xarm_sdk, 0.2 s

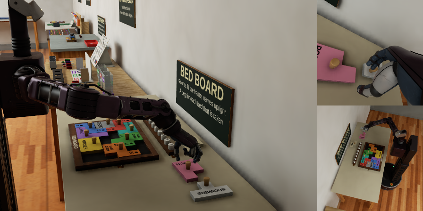R 560 -393 90, 0 2 -100, 91 -41 -1, 44, tips 13 11 104, 20 68 105, 5 67 105, -8 34 55, -18 33 50. Base. Camera 140 -1391 641, 29 90 -32, 95 -30 0
arm.set_servo_cartesian([560.3, -393.3, 90.0, -179.4, -0.8, 65.9])
arm.set_gripper_position(469)
arm.move_thumb(13.1, 10.6, 104.2)
arm.move_index(19.7, 67.9, 105.1)
arm.move_middle(5.4, 67.4, 104.9)
arm.move_ring(-8.0, 33.7, 54.9)
arm.move_little(-18.1, 32.9, 49.5)
base.move(0.0, 0.0, 0.0)

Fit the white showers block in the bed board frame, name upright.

arm.set_servo_cartesian([582.9, -427.6, 88.9, -179.5, -0.4, 53.0])
arm.set_gripper_position(473)
arm.move_thumb(13.1, 9.9, 104.3)
arm.move_index(19.7, 67.7, 105.1)
arm.move_middle(4.7, 67.6, 104.9)
arm.move_ring(-8.0, 33.7, 54.8)
arm.move_little(-17.7, 32.9, 48.7)
base.move(0.1, 0.3, 0.0)
